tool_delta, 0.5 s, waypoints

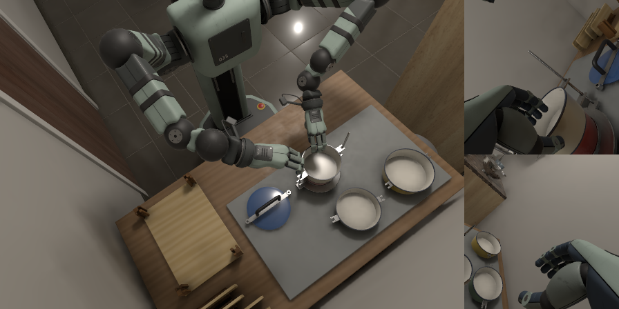R 37 686 267, 40 91 -4, 91 -41 -10, 40, tips 13 13 104, 17 66 105, 3 66 105, -10 66 103. L 134 903 414, 5 91 -41, -12 41 90, 39, tips 13 -14 105, 18 -65 105, 3 -66 105, -10 -63 103. Base. Camera 1031, -13 91 40, 99 14 0

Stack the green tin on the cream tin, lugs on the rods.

R500500500500500500501t500501500i500500500m500500500r500500500 L436402458502511525501t500501500i500500500m500501500r500498500 B500500500
